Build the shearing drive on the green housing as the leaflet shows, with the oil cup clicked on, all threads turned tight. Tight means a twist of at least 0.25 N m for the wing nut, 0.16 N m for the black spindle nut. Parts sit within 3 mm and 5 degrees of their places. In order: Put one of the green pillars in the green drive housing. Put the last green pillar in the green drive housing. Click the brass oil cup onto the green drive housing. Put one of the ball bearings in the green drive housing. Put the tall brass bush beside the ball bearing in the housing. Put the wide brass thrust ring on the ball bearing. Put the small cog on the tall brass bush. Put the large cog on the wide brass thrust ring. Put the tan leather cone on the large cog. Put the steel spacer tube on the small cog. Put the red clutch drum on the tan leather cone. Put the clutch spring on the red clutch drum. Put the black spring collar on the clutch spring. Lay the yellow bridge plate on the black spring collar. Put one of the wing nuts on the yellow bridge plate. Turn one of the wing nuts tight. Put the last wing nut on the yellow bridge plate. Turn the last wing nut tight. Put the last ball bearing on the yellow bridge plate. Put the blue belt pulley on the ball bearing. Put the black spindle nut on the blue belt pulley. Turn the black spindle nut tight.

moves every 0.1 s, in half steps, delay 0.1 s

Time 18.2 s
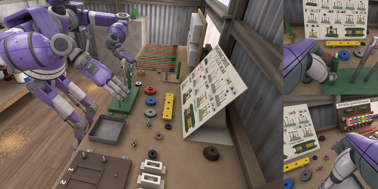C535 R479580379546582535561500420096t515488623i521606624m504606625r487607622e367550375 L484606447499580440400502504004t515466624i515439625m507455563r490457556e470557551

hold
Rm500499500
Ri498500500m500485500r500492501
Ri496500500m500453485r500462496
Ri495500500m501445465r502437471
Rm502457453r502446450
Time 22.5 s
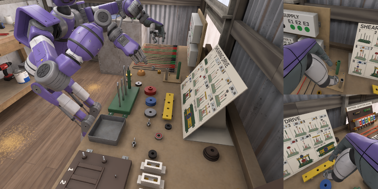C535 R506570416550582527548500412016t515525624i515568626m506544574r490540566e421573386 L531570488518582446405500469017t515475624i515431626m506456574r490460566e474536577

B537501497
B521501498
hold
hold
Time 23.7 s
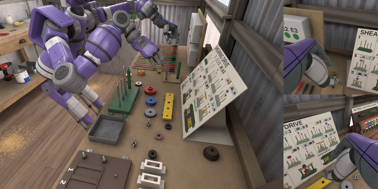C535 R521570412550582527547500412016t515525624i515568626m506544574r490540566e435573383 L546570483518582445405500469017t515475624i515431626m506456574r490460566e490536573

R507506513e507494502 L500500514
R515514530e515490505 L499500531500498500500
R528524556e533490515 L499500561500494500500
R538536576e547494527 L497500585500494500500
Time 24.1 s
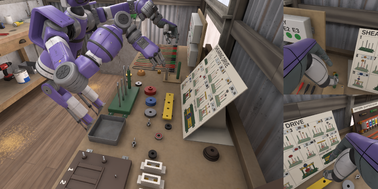C535 R522572415550582527547500412016t515525624i515568626m506544574r490540566e437572383 L546571486518582446405500469017t515475624i515431626m506456574r490460566e489536576

R544540588500498500500e555492536 L497500599500494500500
R545542592e558490542 L496500605500494500500
R545544592e559480543 L497500602500492500500
R545544589e559480546 L495500592500494500500
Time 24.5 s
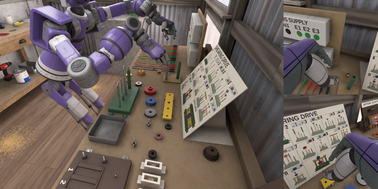C535 R531580432550582527548500412016t515525624i515568626m506544574r490540566e448571390 L546570505521582446407501464017t515475624i515431626m506456574r490460566e480538591

R545542589e558484553 L498500571501496501500
R546544591501498499500e557490561 L498502548501496501500
R546542591e553486565 L501500521500498500500
R544544588e550492571 L501502507
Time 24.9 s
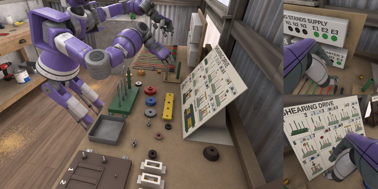C535 R540589451550582527548500412016t515525624i515568626m506544574r490540566e460567401 L545570521523582447408500461017t515475624i515431626m506456574r490460566e472540600

R545540589500498500500e548486575
R541540585e541492576
R532528563e530490562
R520520542e518486540
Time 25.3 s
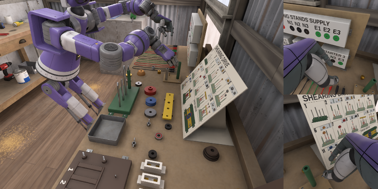C535 R550598469550582528549500413016t515525624i515568626m506544574r490540566e470565417 L546571522523582447408500460017t515475624i515431626m506456574r490460566e471540601

R511510520e509488519 L499500499
Re504496507
R500500500
hold
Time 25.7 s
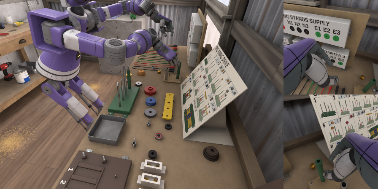C535 R553600475550582528549500413016t515525624i515568626m506544574r490540566e472563422 L545571522523582447408500460017t515475624i515431626m506456574r490460566e471540601

R500502500
R508508503
R518516508
R525526512e509496524
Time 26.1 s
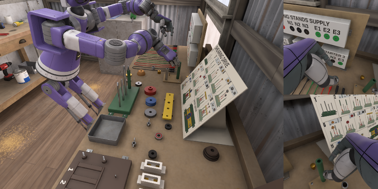C535 R554601475550582528549500413016t515525624i515568626m506544574r490540566e473563423 L545570522523582447408500460017t515475624i515431626m506456574r490460566e471540601

R529532514e510490529
R522530512e506494521
R511526506t500503500i500496500e502506514
R504520502t500509500i500491500
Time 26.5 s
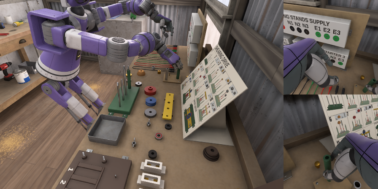C535 R559607478550582528549500413016t515525624i515568626m506544574r490540566e474563428 L545571522523582447408500460017t515475624i515431626m506456574r490460566e471540601

R503516500t500503500i500497499
R500512500t501507499i501493498m500500499r500500499
Rt500499500i501495500r500500501
Rt500503499i500496499r500500499
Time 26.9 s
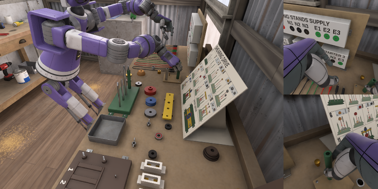C535 R559610478550582528549500413006t515531624i516561625m506544574r490540566e474564429 L545571522523582447408500460017t515475624i515431626m506456574r490460566e471540601

Rt500507498i501493498m500500498r500500498
Rt501512496i501490496m500500497r500500497
Rt501512497m500500497r500500497
Rt501511497m500500497r500500497
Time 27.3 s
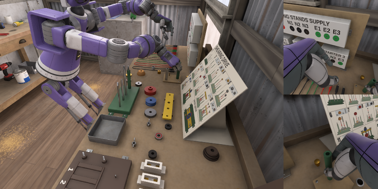C535 R559610478550582528549500413005t515532624i516559625m506544572r490540564e474564429 L545571522523582447408500460017t515475624i515431626m506456574r490460566e471540601

Rm500500497r500500497
Rt501510497m500500497r500500497
Rm500500497r500501497
R500498500
R500490500m500500497r500501497
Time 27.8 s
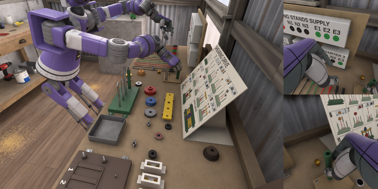C535 R559610478550582528549500413005t515532624i516559625m506544568r490540559e474564429 L545571522523582447408500460017t515475624i515431626m506456574r490460566e471540601

R500476500 L501502499
R500456500 L506512492500498500500
R499438496m500501497r500501499 L513524479500496500500
R488432476 L525544463500492500500
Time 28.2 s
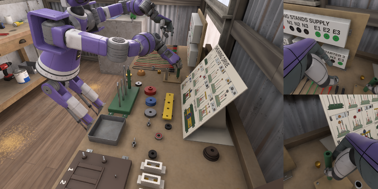C535 R559605478550582528549500413005t515532624i516559625m506544565r490541557e475562429 L546571521523582447408500460017t515475624i515431626m506456574r490460566e472540600

R475438450500498500500 L536562447500488500500
R460458422500496500500 L540574438500486500500
R449480405 L543574435500486500500e556522428
R445494398500496500500 L542574436500486500500e552524424
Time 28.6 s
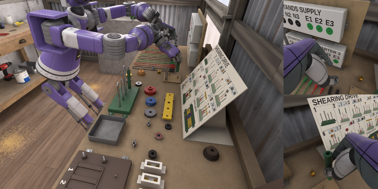C535 R554593469550582528550500413006t515532624i516559625m506545563r490542556e471556417 L553583511527582449412500453017t515475624i515431626m506456574r490460566e481544590

R447498402 L543574435500486500500e550530415
R459500424 L542574436500486500500e541536418
R472502450501498501500 L543574438499486499500e537540411
R487502474 L543576441499486499500e530542409
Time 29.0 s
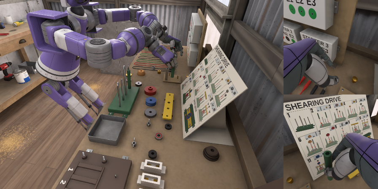C535 R544592449550582529551500414006t515532624i516559625m506545563r490542556e460555398 L562598498531582452416499445017t515475624i515431626m506456574r490460566e491550574

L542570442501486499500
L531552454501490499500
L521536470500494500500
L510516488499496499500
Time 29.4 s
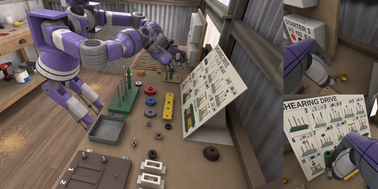C535 R542593446549582530552500415006t515532624i516559625m506545563r490542556e457555395 L570612486535582455422500438017t515475624i515431626m506456574r490460566e496558556

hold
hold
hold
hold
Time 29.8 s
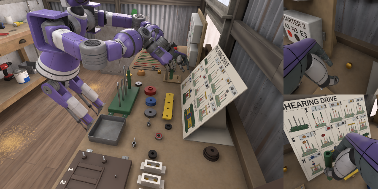C535 R542593446549582530552500415006t515532624i516559625m506545563r490542556e457555395 L571614485537582456423500437017t515475624i515431626m506456574r490460566e496559553

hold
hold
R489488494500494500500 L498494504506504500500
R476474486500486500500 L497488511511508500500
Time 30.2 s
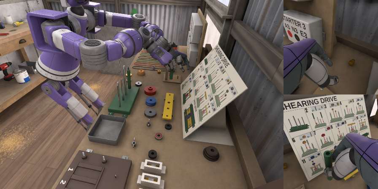C535 R542593446549582530552500415006t515532624i516559625m506545563r490542556e457555395 L571614485537582456423500437017t515475624i515431626m506456574r490460566e496559553

R460452475500476500500 L494480520521516499500
R447438467500468500500 L491476525527520499500
R440426463500462500500 L491470528531522498500e498462524
R438424463500460500500 L489470529533524500500e496460525
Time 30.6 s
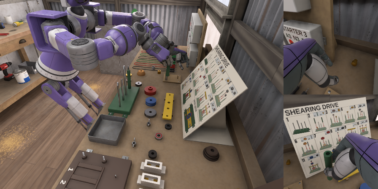C535 R534584442544582537564500424006t515532624i516559625m506545563r490542556e448551386 L570611489533587463417508445017t515475624i515431626m506456574r490460566e496556556

R438422463500458500500 L490468531534526498500e495460527
R438424463500458500500 L489470532533524500500e495464524
R439428464500460500500 L490470531531524498500
R442430464500462500500 L489470529533524500500
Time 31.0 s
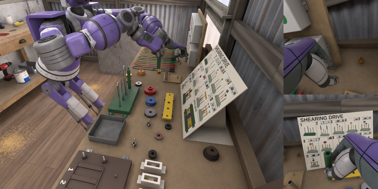C535 R521569435531582548584500445006t515532624i516559625m506545563r490542556e429546376 L568605496529593479409520464017t515475624i515431626m506456574r490460566e496548561

R457444472500472500500 L489472529533524500500
R471462481500480500500 L489472529533524500500
R486482491 L492472529531524498500
R497494497501496501500 L491472528531524498500e489466518
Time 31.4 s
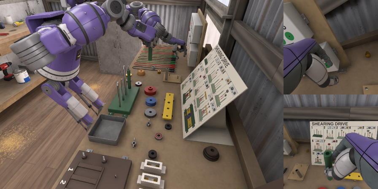C535 R511557429521582553593499464006t515532624i516559625m506545563r490542556e418544372 L565599503528596497405527486017t515475624i515431626m506456574r490460566e494541566

R500500500 L489472529533524500500
L489472529533524500500
L488474531533524500500
L488472531533522497500
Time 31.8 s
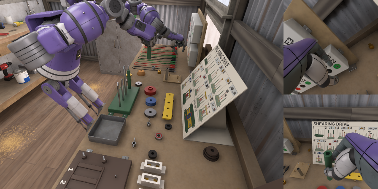C535 R510556429520582554594500466006t515532624i516559625m506545563r490542556e417543372 L563593509529595514405528510017t515475624i515431626m506456574r490460566e491535570

L488472531533524497500
L488474531533524500500e482468519
L488472531533524500500
L488472531533524500500
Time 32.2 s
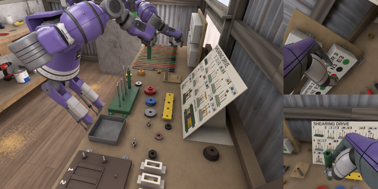C535 R510556429520582554594500466006t515532624i516559625m506545563r490542556e417543372 L561587516535589530409525532017t515475624i515431626m506456574r490460566e488530575

L488472531531524498500
L488474531531524498500e481490529
L488474531533524500500e482500531
L488474531533524500500e481496529
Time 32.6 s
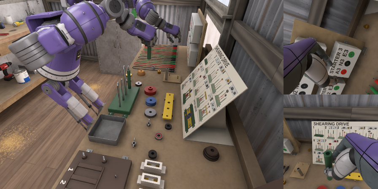C535 R510556429520582554594500466006t515532624i516559625m506545563r490542556e417543372 L559581523542580543416516552017t515475624i515431626m506456574r490460566e484526580

L486474532534522498500e481504532
L486472532534524498500e479506533
L486478532533522500500e481506529
L490476531530522500500e479506530
